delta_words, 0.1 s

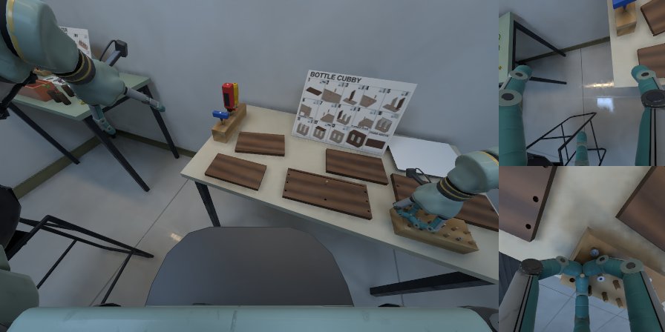R 494 499 221, 0 100 0, 94 0 -33, 2, tips 0 -9 131, 8 5 131, -7 5 131. L -328 233 422, -10 80 60, 99 11 3, 142, tips 0 82 147, 71 -41 147, -71 -41 147. Base. Head 0 49. Camera 547, 0 75 66, 100 0 0

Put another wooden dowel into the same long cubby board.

R left 2 up 29 away 1 open 16t500520482i475485471m526485470 L right 0
